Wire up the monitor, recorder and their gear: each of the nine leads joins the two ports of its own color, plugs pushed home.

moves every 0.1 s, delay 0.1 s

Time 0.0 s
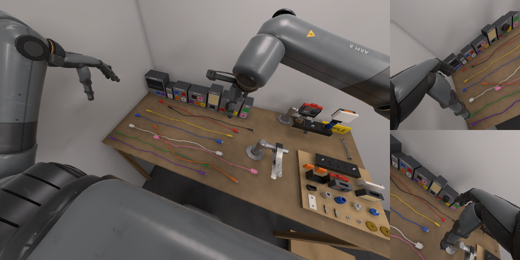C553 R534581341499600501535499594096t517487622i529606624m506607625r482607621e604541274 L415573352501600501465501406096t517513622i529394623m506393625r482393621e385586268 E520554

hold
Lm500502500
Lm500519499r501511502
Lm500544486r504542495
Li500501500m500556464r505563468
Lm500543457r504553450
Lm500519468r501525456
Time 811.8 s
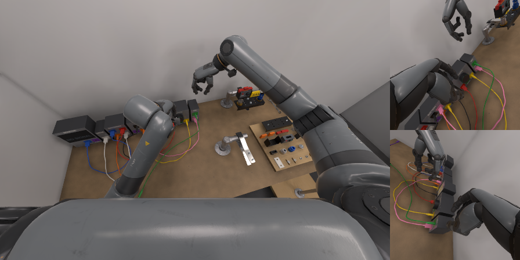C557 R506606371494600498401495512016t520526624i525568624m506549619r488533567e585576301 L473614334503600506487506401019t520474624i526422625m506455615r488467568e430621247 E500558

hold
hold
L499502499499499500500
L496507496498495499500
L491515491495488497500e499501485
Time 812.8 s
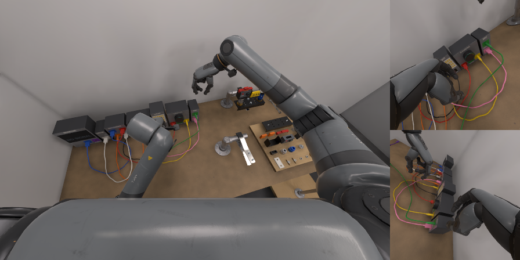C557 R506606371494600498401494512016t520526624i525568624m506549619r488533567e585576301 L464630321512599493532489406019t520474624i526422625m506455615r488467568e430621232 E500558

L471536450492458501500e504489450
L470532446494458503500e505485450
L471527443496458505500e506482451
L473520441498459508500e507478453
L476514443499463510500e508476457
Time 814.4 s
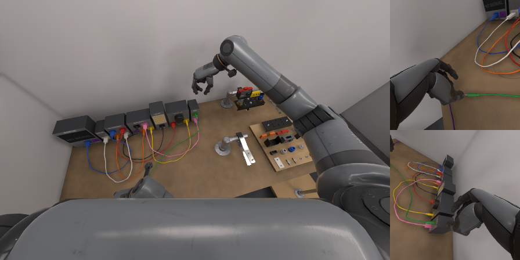C557 R506606371494600498401495512016t520526624i525568624m506549619r488533567e585576301 L435650262493600502598506519019t520474624i526422625m506455615r488467568e437597181 E500558

L500520500t497515493i501498487m500501460
L500531500500499500500t497509484i500503485
L500535500i499508490
L499524500t499497490i499510496e498505505
L500511500t500492496i499510499
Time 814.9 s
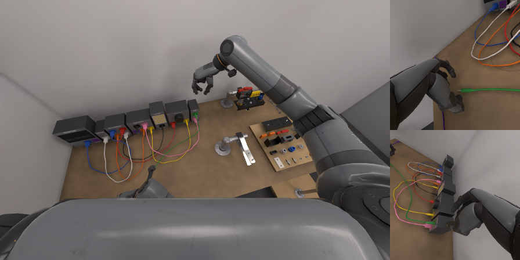C557 R506606371494600498401494512016t520526624i525568624m506549619r488533567e585576301 L436662262493600501598506520028t517484611i527424610m506456576r487460567e438599182 E500558

L500504500t500490499i499506500m500500499
Lt500490500i499505500
Lt501498499i500505498m500500498r500500499
Lt500504500i500502500m500501500r500499500
Lt500501500m500500501
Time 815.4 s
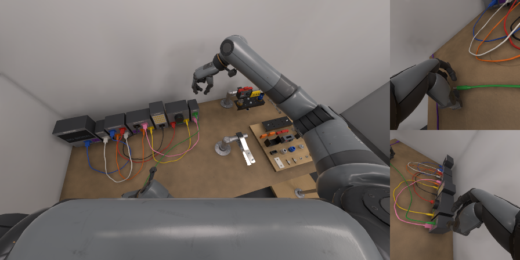C557 R506606371494600498401494512016t520526624i525568624m506549619r488533567e585576301 L436665262494600502598506519012t517474608i526435609m506456575r487460567e437599183 E500558

Lt500498500i500499501m500500501
Lt500496500
L501500503499499500500t500494498i499506497m500500499r500500499
L502502506t500498500i500500499m500500499r500501500
L502505505500499500500i500499500m500500499
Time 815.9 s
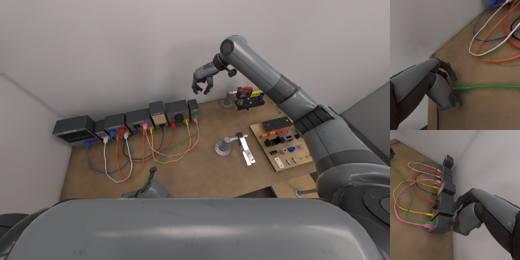C557 R506606371494600498401495512016t520526624i525568624m506549619r488533567e585576301 L436665262494600501598506520010t517473607i526436609m506456575r487459567e438600184 E500558

L500506502m500500501
L499504500m500500501
hold
hold
hold
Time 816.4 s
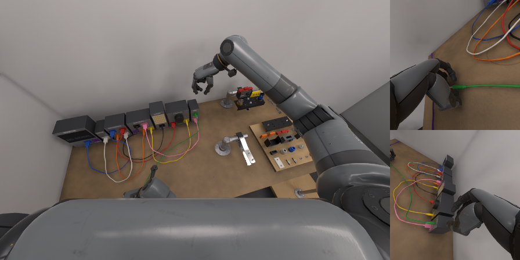C557 R506606371494600498401495512016t520526624i525568624m506549619r488533567e585576301 L436667263494600501598506521010t518472608i526435609m506456575r487460567e439602185 E500558

L501501500
L500504500
L500504500
L500499500t500501501
hold
hold
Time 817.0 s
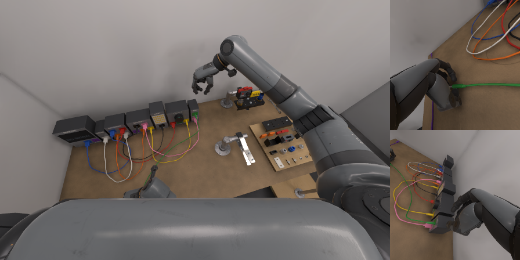C557 R506606371494600498401494512016t520526624i525568624m506549619r488533567e585576302 L436667264494600501598506521009t518472607i526435609m506456575r487460567e439602185 E500558

hold
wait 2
Lt500496500i500504500
Lt500495500
Li500505500
Li500505500
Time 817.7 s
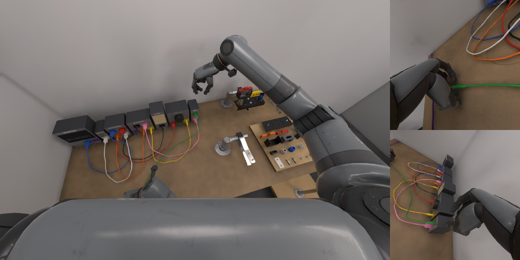C557 R506606371494600498401494512016t520526624i525568624m506549619r488533567e585576301 L436667263494600501598506521006t517470608i525438609m506456575r487460567e439602185 E500558

Li500504500
Lt500499500i500505500
Lt500497500i500505500
Lt500496500i500505500
L500501499t500499499i500501499
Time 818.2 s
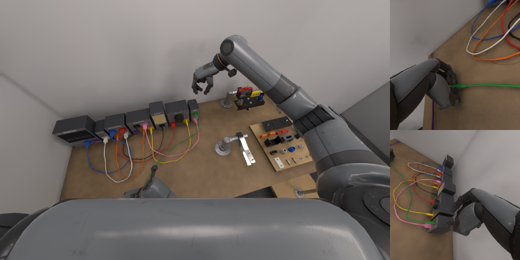C557 R506606371494600498401494512016t520526624i525568624m506549619r488533567e585576301 L436667263494600501598506521000t517467608i525444609m506456575r487460567e439602185 E500558

Lt501498498i500502498m500500497r500499498
Lt501498498r500500497
Lt501496499i500504498m500500497r500500497
Lt500496499m500500497r500500497
L500501500m500500497r500500497
